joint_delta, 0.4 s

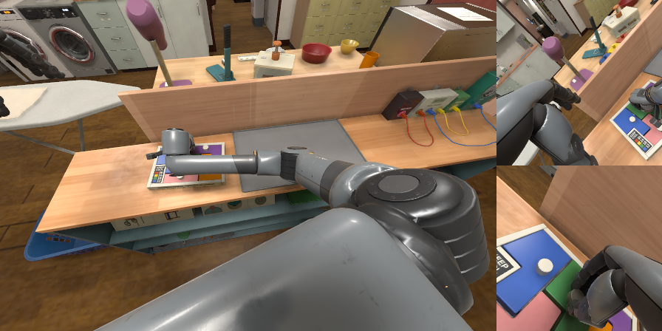R joints 44 19 -61 89 11 -84 78, 601 23 50, 1 -1 -100, 99 -16 1, 15, tips 17 29 123, 25 60 124, 6 60 124, -14 43 57. L joints 53 65 -11 115 82 -96 20, 552 222 423, 1 0 -100, -86 51 -1, 96, tips 17 13 122, 29 -106 123, 6 -107 125, -18 -107 121. Torso joints 678. Camera 115 -30 601, 50 -23 -83, -42 -91 0

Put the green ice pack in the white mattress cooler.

R498498498494497507502486t502518494i499491497m500490495r500500500
